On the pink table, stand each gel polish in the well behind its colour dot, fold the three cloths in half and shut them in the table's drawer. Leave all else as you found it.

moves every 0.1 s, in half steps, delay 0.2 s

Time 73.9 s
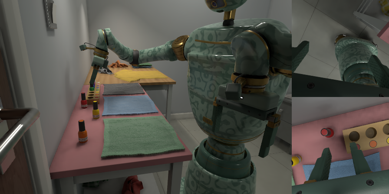C519 R438551451467594493478500598039e481528515 L556555338500600500448500585110e614509297

R534500411e473504427
R534500411e477500425
R531508415e482504428
R527522422e489514433
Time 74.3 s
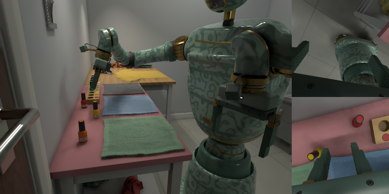C519 R444551431467594493478500598038e475528499 L556555338500600500448500585110e614509297

R515552451e505540457
R503574480498500501497
R497570497
R496550501
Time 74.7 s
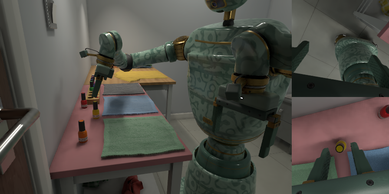C519 R449559418467594493478500598038e475536489 L556555338500600500448500585110e614509297

R498524501
R500506500
hold
hold
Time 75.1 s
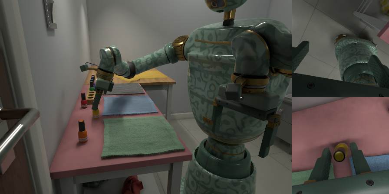C519 R448568417467594492478500598035e477541490 L556555338500600500448500585110e614509297

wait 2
R501498502500500500497
R501498502500500500497
R500498500500500500497
hold
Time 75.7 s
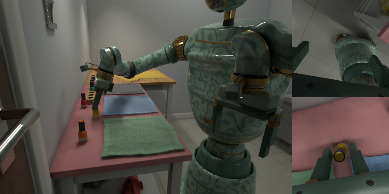C519 R448568418467594492478500598032e477540490 L556555338500600500448500585110e614509297

R500500500500500500497
hold
R503500501500500500497
R503498501
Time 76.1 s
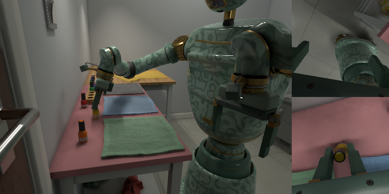C519 R448568417467594492478500598026e477540490 L556555338500600500448500585110e614509297

R501498502500500500497
hold
R500500500500500500497
hold
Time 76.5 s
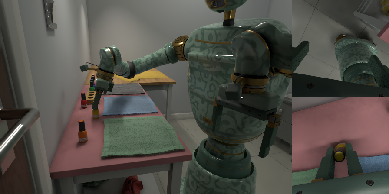C519 R448568418467594492478500598020e477540490 L556555338500600500448500585110e614509297

R502500499500500500497
hold
R500500500500500500497
R500498500500500500497
R500498500500500500497
R501500502500500500497
R503498501500500500497
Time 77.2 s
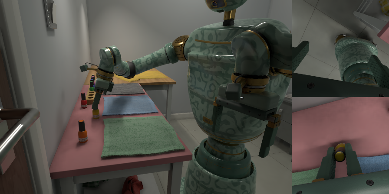C519 R448568417467594493478500598018e477540489 L556555338500600500448500585110e614509297

R503498501500500500497
hold
R500486500500500500497
R500464500500500500497
R499438503498500501497
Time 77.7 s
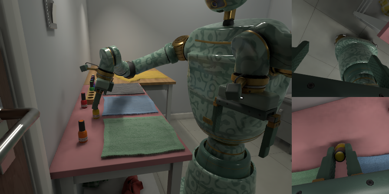C519 R448568418467594493478500598018e477540489 L556555338500600500448500585110e614509297

R500416506500500500497e480444497
R493420526e486448514
R479450560500500500497e500470549
R468478588e514490574
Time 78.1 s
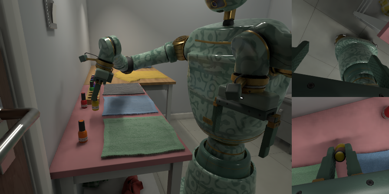C519 R448553418467594492478500598018e473529490 L556555338500600500448500585110e614509297

R467494597e521502580
R467498597e527502578
R467500595e529500572
R467498595500500500497e532496569
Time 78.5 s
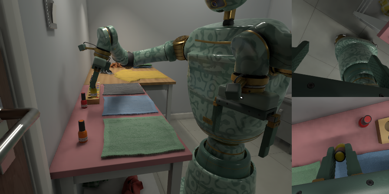C519 R441549437467594492478501598018e478529507 L556555339500600500448500585110e614510297

R467498597500500500497e535494566
R467498595
R465498596503502501497
R467498595503502501497
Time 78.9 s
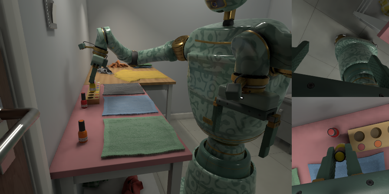C519 R435549455468594492478501597018e483528518 L556555338500600500448500585110e614509297

R467498595500500500497
R469510585e535482544
R476536570
R485552545503500501497
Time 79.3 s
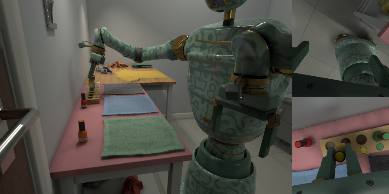C519 R427550478468594492478501598018e493522532 L556555338500600500448500585110e614509297

R493550520503500501497
R500536504500500500497
R502516499
hold
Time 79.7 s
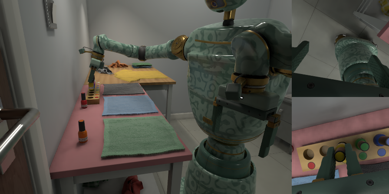C519 R424560486468594493478500598018e497522536 L556555338500600500448500585110e614509297

hold
R502502499
R500506500
R500508500
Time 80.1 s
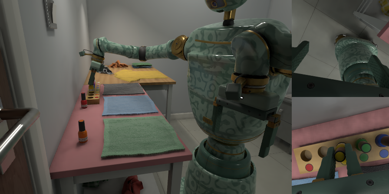C519 R424561486468594492478500598018e497522536 L556555338500600500448500585110e614509297

R500508500
R502514499
R502518499
R500518500
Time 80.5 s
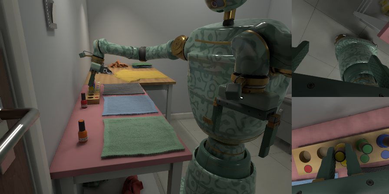C519 R424564486468594492478501598018e497523536 L556555338500600500448500585110e614509297

R500512500
R500506500
hold
hold
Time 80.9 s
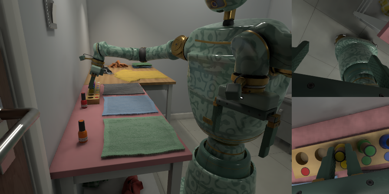C519 R424567486468594492478501598018e497524536 L556555338500600500448500585110e614509297

hold
R503498501500500500510
hold
hold
hold
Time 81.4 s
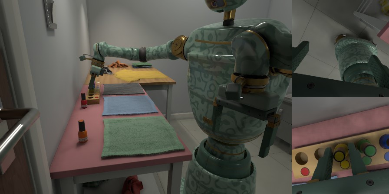C519 R424567486468594492478501598028e497524536 L556555338500600500448500585110e614509297

hold
R500498500
hold
hold
R500476500
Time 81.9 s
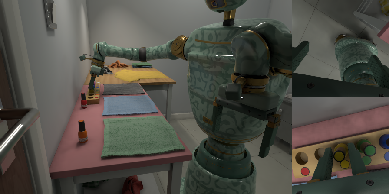C519 R424567486468594492478500598028e497524536 L556555338500600500448500585110e614509297

R502452499
R506430487
R510424470500500500503
R517450440500498500500
